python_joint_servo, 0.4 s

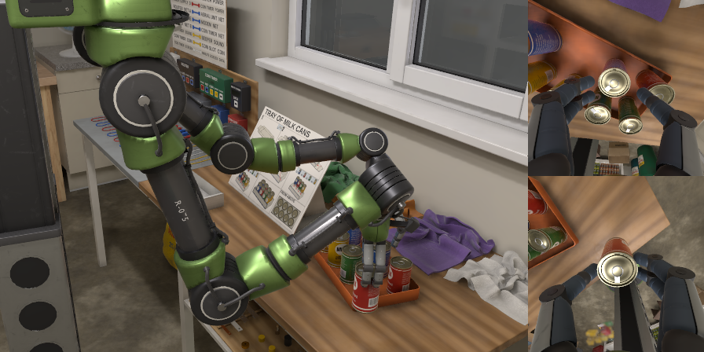R joints 8 10 116 40 -108 125, 509 -215 1002, 0 0 -100, -41 -91 0, 46, tips 0 -31 145, 12 32 146, -12 32 146. L joints -13 39 57 35 -76 117, 695 12 923, 0 0 -100, 29 -96 0, 59, tips 0 39 145, 12 -37 146, -12 -37 146. Torso joints 679. Base. Camera -39 -1016 1638, 34 85 -41, 93 -36 1
right.servo_j([0.144, 0.172, 2.023, 0.706, -1.882, 2.176])
right.gripper.move(0.046)
right.move_thumb(0.000, -0.031, 0.145)
right.move_index(0.012, 0.032, 0.146)
right.move_middle(-0.012, 0.032, 0.146)
left.servo_j([-0.235, 0.676, 0.995, 0.609, -1.322, 2.047])
left.gripper.move(0.059)
left.move_thumb(0.000, 0.039, 0.145)
left.move_index(0.012, -0.037, 0.146)
left.move_middle(-0.012, -0.037, 0.146)
torso.move(0.679)
base.move(0.000, 0.000, 0.000)

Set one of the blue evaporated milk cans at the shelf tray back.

right.servo_j([0.144, 0.173, 2.024, 0.706, -1.883, 2.177])
right.gripper.move(0.031)
right.move_thumb(0.000, -0.014, 0.140)
right.move_index(0.012, 0.017, 0.143)
right.move_middle(-0.012, 0.019, 0.144)
left.servo_j([-0.234, 0.687, 0.882, 0.628, -1.244, 1.978])
left.move_index(0.012, -0.038, 0.146)
